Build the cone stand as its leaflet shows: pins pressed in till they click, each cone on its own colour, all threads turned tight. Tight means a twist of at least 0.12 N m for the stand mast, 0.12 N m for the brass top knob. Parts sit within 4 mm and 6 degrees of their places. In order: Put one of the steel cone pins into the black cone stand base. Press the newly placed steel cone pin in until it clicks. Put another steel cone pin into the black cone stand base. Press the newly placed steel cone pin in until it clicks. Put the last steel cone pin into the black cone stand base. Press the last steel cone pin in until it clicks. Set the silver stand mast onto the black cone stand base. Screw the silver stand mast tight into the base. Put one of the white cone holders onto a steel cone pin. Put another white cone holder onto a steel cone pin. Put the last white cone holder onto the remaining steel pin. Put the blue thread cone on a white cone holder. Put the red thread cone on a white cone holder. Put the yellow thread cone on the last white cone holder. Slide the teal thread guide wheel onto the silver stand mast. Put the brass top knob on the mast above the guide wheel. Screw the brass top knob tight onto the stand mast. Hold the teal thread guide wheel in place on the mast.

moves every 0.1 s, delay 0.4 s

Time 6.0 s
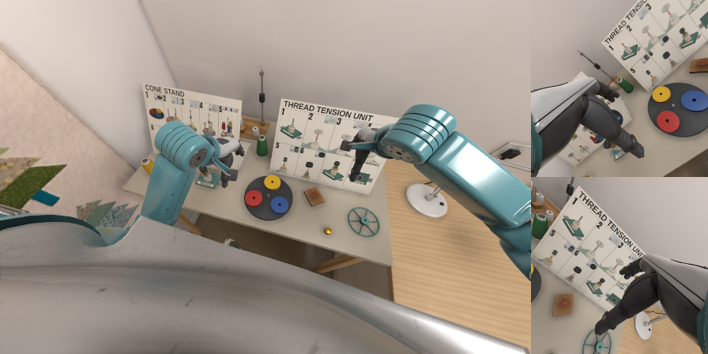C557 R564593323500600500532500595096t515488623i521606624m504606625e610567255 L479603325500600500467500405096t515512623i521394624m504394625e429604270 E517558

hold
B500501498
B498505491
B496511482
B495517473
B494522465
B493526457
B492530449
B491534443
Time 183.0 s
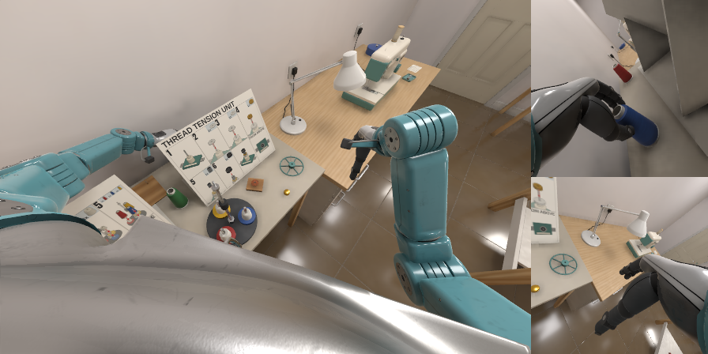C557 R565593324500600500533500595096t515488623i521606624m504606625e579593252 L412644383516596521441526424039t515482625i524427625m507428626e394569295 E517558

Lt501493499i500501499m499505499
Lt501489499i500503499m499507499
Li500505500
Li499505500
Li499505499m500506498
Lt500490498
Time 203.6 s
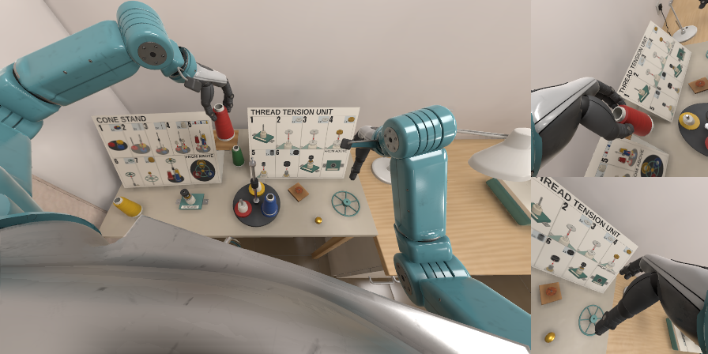C557 R565593324500600500533500595096t515488623i521606624m504606625e579593252 L472576355498600497443497418035t515478624i524429625m507429625e393542308 E517558

B486504539
B489503531
B492502522
B496502514
hold
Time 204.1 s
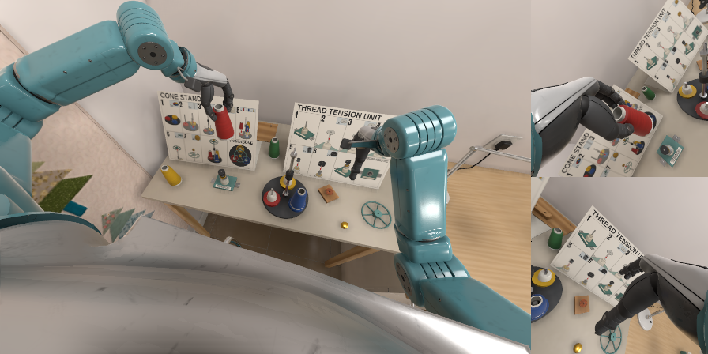C557 R565593324500600500533500595096t515488623i521606624m504606625e580593251 L472576355498600497443497418035t515478624i524429625m507428625e395542310 E517558

hold
hold
hold
hold
hold
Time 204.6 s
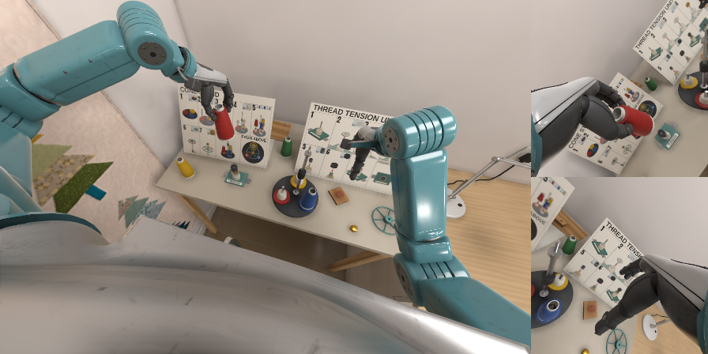C557 R565593324500600500533500595096t515488623i521606624m504606625e579593252 L472576355498600497443497418035t514478624i524429625m507428626e393542307 E517558

hold
hold
hold
E492499
E472498
Lt502487498 E450496
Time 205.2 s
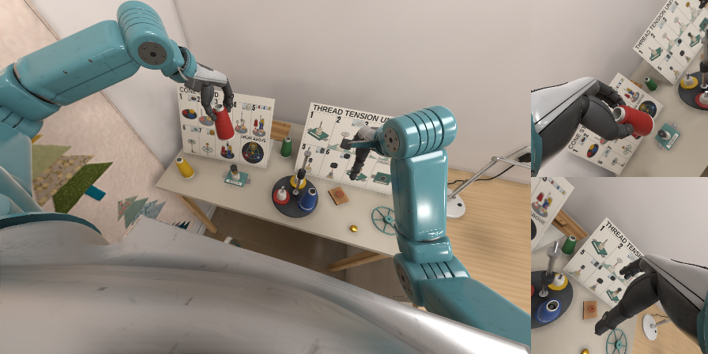C557 R565593324500600500533500595096t515488623i521606624m504606625e579593252 L472576355498600497443496418035t514478624i524429625m507428626e393542308 E517558

E442496
E456497
hold
hold
hold
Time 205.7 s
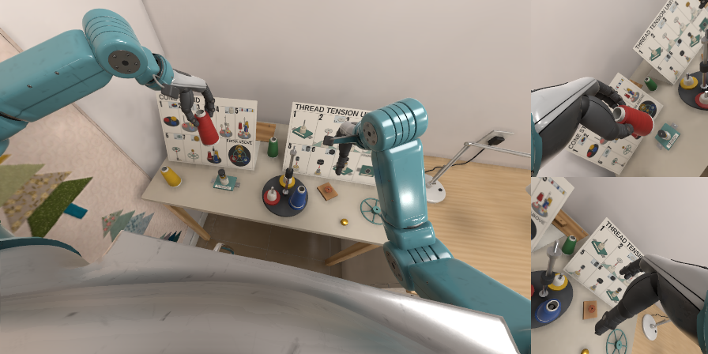C557 R548594333500600500516500599096t515488623i521606624m504606625e575594265 L451576348498600497458496409035t515478624i524429625m507429626e381542288 E508557

hold
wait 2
L510504498500501500500
L522508496500502500500
L535513494500503500500
L543516493500504500500
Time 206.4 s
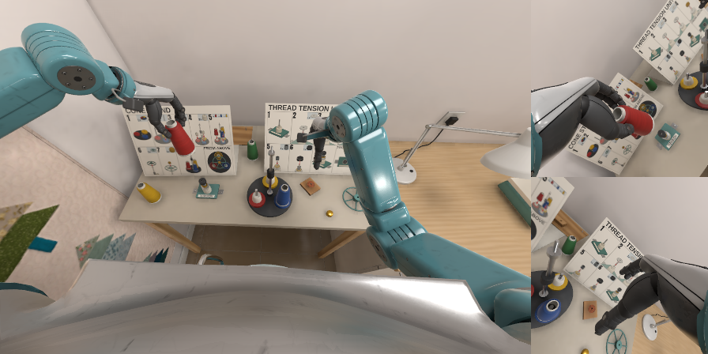C556 R539594337500600500508500600096t515488623i521606624m504606625e572594271 L442576343499600497466496406035t515478625i524429625m507429626e377542278 E503556

L546518492500504500500
L546519491500504500500
L546521491500500500500
L544523491500496500500
L542526490500492500500e534520520
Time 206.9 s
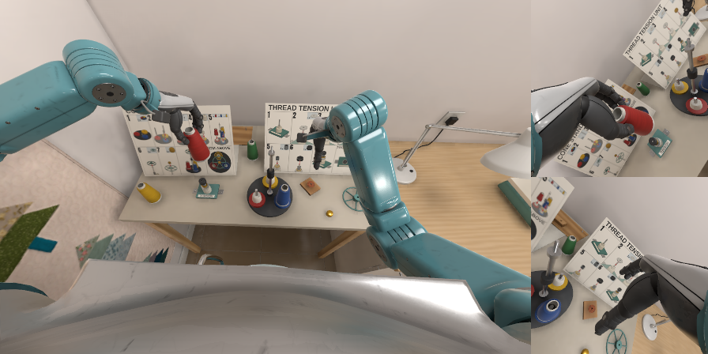C556 R539594337500600500508500600096t515488623i521606624m504606625e572594271 L457583340499600497461496408035t515478625i524429625m507429626e386548287 E503556

L540528489500488500500e538521518
L538531490501485500500e541524514
L534533491501485499500e540525509
L524532493500487499500
L514530495500491500500
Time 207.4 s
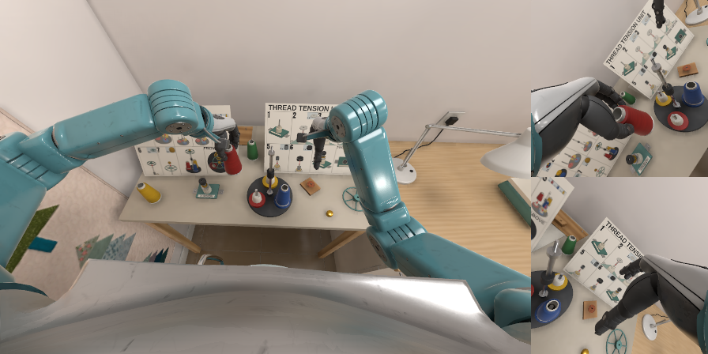C556 R539594337500600500508500600096t515488623i521606624m504606625e572594271 L481595334498600496467496406035t515478625i524429625m507429626e404559298 E503556

L506526498500495500500
L502522499
L500514500
hold
hold
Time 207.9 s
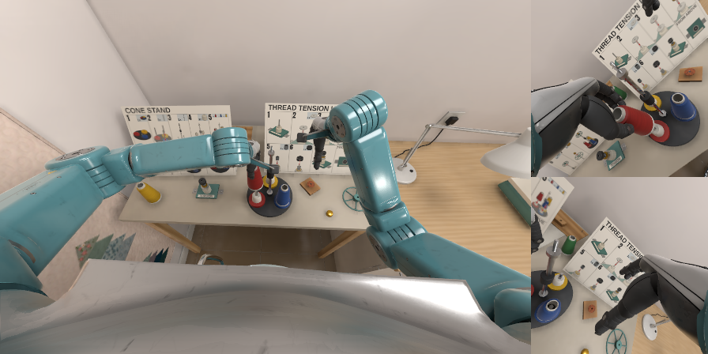C556 R539594337500600500508500600096t515488623i521606624m504606625e572594271 L494612330500600496489496401035t515478625i524429625m507429626e418570299 E503556

hold
L499509500
L499520500
L499529500
L499533500e501510493
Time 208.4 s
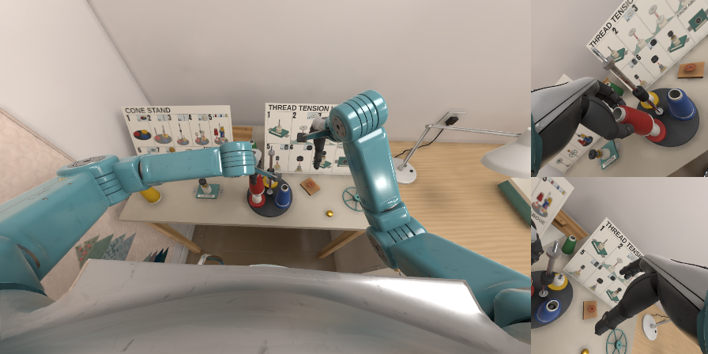C556 R539593337500600500508500600096t515488623i521606624m504606625e572594271 L494617330500600496490496401035t515478625i524429625m507429626e418571298 E503556

L499535500e502509494
L500532500
L500524500
L500515500
L500507499
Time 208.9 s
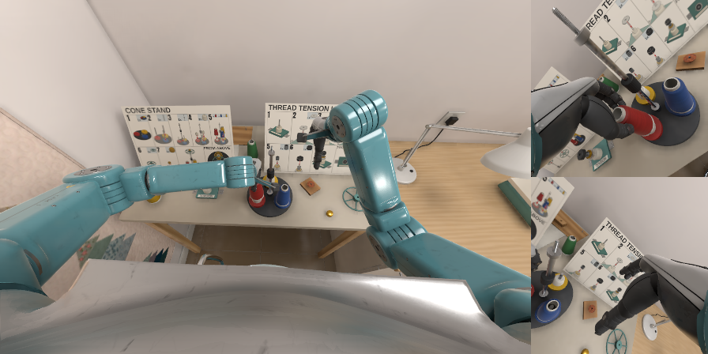C556 R539594337500600500508500600096t515488623i521606624m504606625e572594271 L494630330500600496490496401035t515478625i524429625m507429626e418576295 E503556

L499504499
hold
hold
L498503499t500493499i499503500m500504499
L498502499t500501500i500500501m500501500
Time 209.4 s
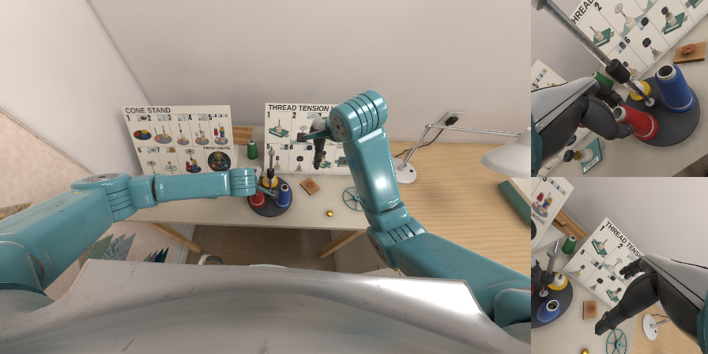C556 R539593337500600500508500600096t515488623i521606624m504606625e572594271 L494638331500600497489497401035t516478625i524429625m507429626e419579293 E503556

L499501499i500499500m500499500
L499498500t500502500i500499500m500498500
L499487499t500502500i500498499m500498500
L498474500t500503500i500497500m500497500
L493461501500498501500t500508500i500492500m500492500e493484509
L485454503499494501500t500508500i500492500m500491500e489480510
L471459506498489500500e481481504
L458470507497485500500e473485497
L449479508497484500500t500501500e468486492
